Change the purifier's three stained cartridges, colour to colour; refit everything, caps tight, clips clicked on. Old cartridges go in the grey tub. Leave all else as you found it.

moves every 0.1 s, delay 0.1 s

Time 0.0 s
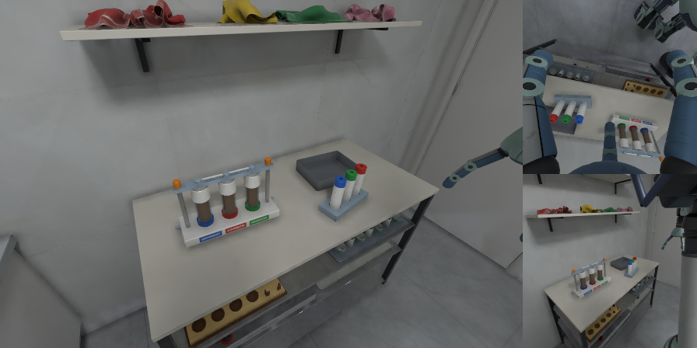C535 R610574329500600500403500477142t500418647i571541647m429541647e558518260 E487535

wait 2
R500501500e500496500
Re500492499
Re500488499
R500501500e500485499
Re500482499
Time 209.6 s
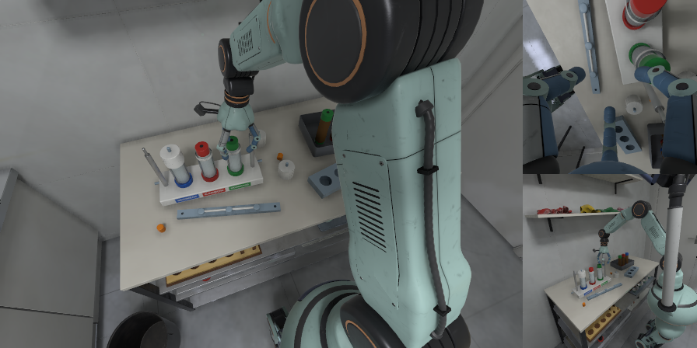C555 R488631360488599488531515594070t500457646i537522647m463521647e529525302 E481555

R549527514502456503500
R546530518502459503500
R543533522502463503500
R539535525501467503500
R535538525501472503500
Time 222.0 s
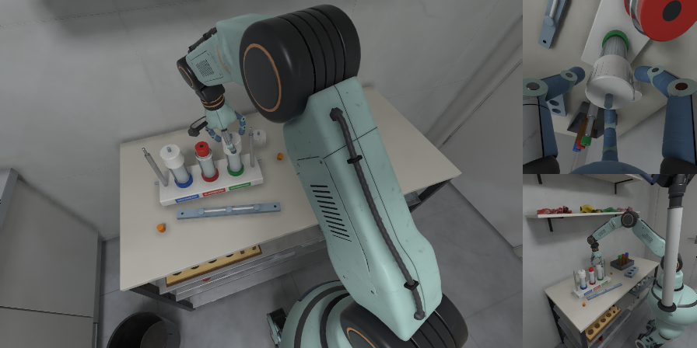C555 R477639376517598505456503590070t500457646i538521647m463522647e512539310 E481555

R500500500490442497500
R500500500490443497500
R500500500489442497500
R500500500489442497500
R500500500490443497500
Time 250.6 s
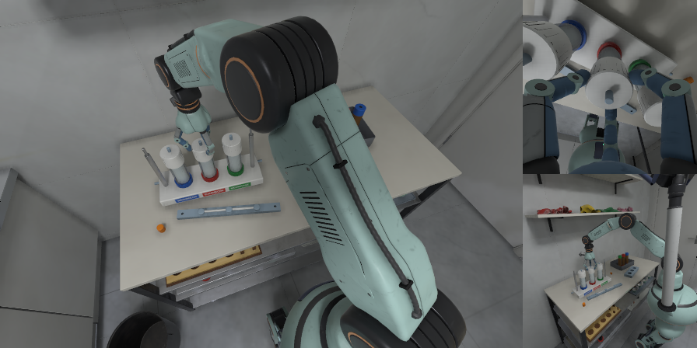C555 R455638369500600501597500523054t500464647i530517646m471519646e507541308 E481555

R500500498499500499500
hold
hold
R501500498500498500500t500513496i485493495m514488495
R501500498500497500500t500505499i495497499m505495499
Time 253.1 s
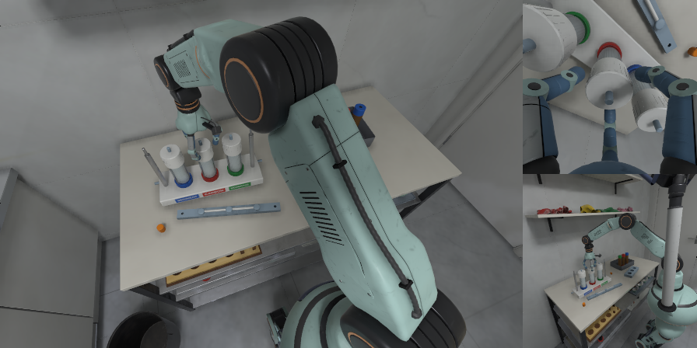C555 R455638369500600500420500440070t500457647i537522646m463522646e507541308 E481555

R500500500500442500500
R500500500500446500500
R500500500500466500500
R500500500500488500500
hold
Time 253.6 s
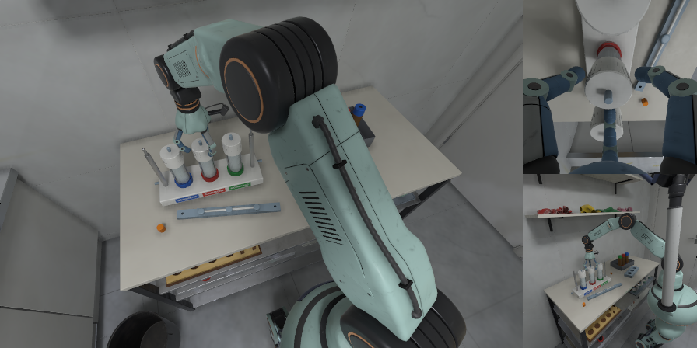C555 R455638369500600500482500402070t500457647i537522646m463522646e507541308 E481555

hold
R500500500500502500500t500505500i496497500m504497500
hold
R500500500500502500500t500505500i496497500
R500500500500503500500t500505500i496498500m504498500
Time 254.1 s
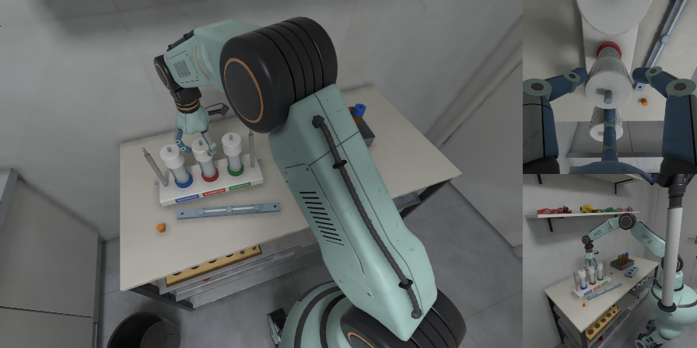C555 R455638369500600500480500402062t500461647i534519647m466519647e507541308 E481555

R500500500500504500500t500505500i496498500m504498500
R500500500500506500500t500500499i496498500m504498500
R500500500500516500500t500499500i496498500m499500500
R500500500500528500500t500505499i497498499m504497499
R500500500500541500500t500512497i489494496m512492496
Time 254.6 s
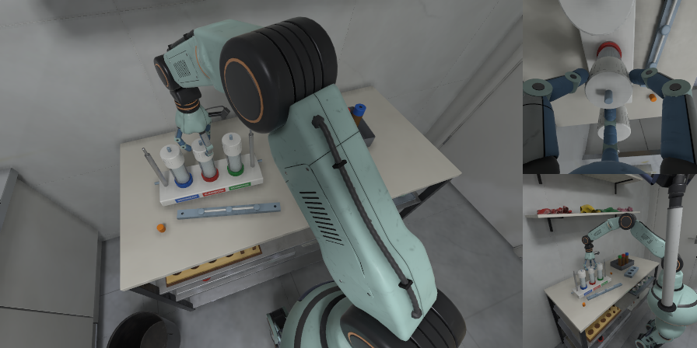C555 R455638369500600500456500410058t500462647i531517647m468519647e507541308 E481555

R500501500500551500500t500518495i481490493m520488493
R500500500500554500500t500518494i479489491m522486491
R500500500500556500500
R500500500500556500500t500517495i480489492
R501500500500555500500
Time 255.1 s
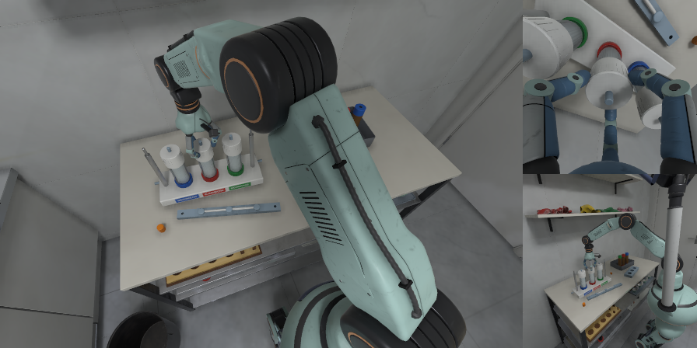C555 R455638369500600500400500490054t500465646i529517646m469519646e507541308 E481555

R501500500500556500500
R501500500500556500500
R501500500500556500500
R501500500500556500500
R501500500500556500500
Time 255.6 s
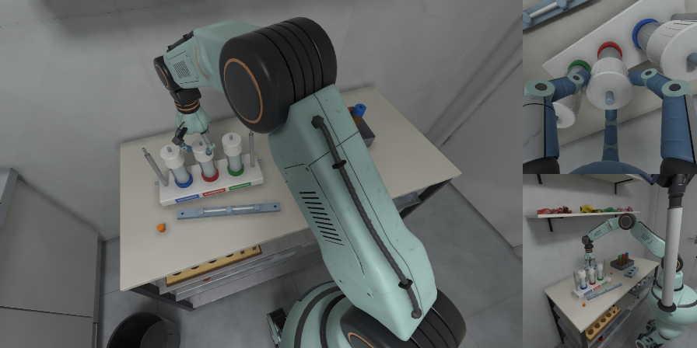C555 R455638369500600500443500582054t500465646i529517646m469520646e507541308 E481555

R502500499500555500500
R502500499500556500500
R502500499500556500500
R502500499500555500500
R502500499500555500500
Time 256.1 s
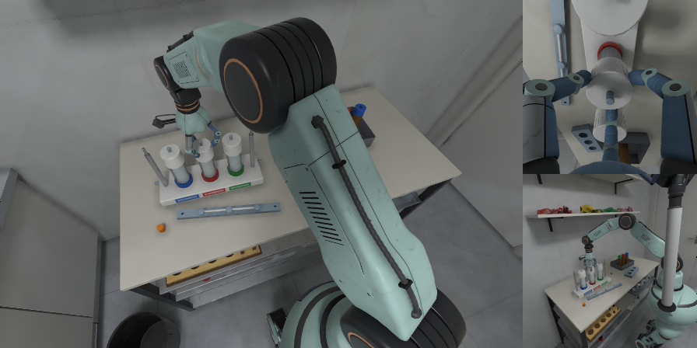C555 R455639369500600500543500590054t500466646i530517646m470521646e507541308 E481555

R501500499500556500500
R501500499500555500500i478490492m519484492
R501500498500555500500
R501500498500553500500
R501500499500545500500i476493492m518483492
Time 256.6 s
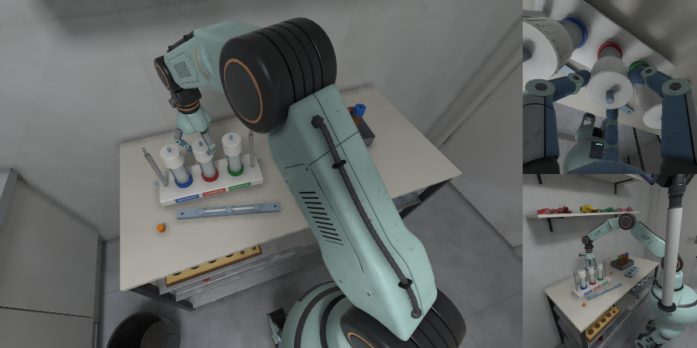C555 R455639369500600500600500509054t500465646i532514646m472521646e507541308 E481555

R501500499500532500500
R501500500500518500500i471501492m513480493
Ri470505492m511476493
Ri469507492m511474493
Rm510474492
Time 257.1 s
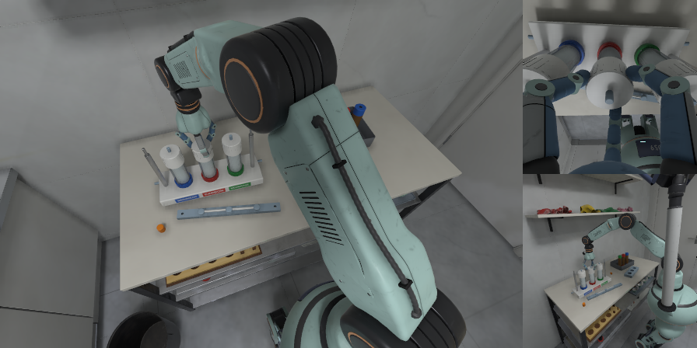C555 R455639369500600500598500480054t500465646i532513646m475524646e507541308 E481555

Rt500495500i497503499m499494499
Rt500484501i512503501m493505500
Rt500483501i513502501m493506500
Rt500482501i514500501m493509501
Rt500490499i509506500m491503500
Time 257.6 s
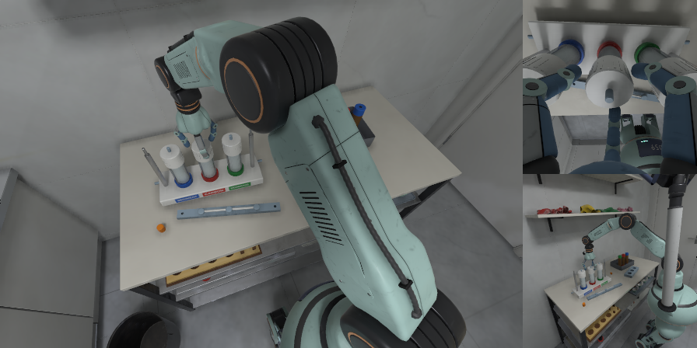C555 R455639369500600500598500479078t500447648i543516647m468529646e507541308 E481555

Rt500497499i505509500m494497501
Rt500502499i502510499m496494500
Rm498494500
Ri500504499
Ri500502500
